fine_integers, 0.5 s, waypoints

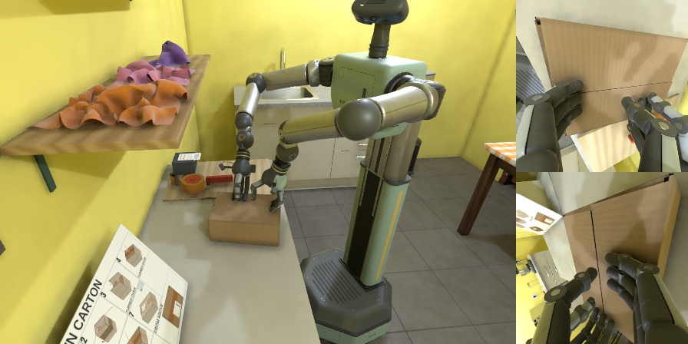R 585 -43 129, 35 57 -75, -39 -64 -66, 13, tips 0 -16 145, 23 14 146, 0 14 147, -23 14 147. L 509 32 134, 30 -19 -94, 80 -49 35, 60, tips 0 39 145, 23 -36 146, 0 -38 146, -23 -38 146. Base. Camera 870 862 786, -33 -80 -50, -92 38 -1
58531,-4274,12855,-23404,6559,-2527,1252,0,-1632,14538,2303,1375,14649,0,1390,14663,-2303,1389,14693,50910,3174,13402,24587,13789,2425,5956,0,3923,14503,2303,-3575,14609,0,-3803,14623,-2303,-3786,14622,0,0,0

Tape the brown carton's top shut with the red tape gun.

58273,-9659,16073,-22441,10844,-1490,3692,0,-2920,14510,2303,2781,14699,0,2789,14695,-2303,2827,14651,51008,3138,12897,24507,13804,2440,5947,0,3986,14535,2303,-4377,14719,0,-3750,14632,-2303,-3836,14714,4,-7,1
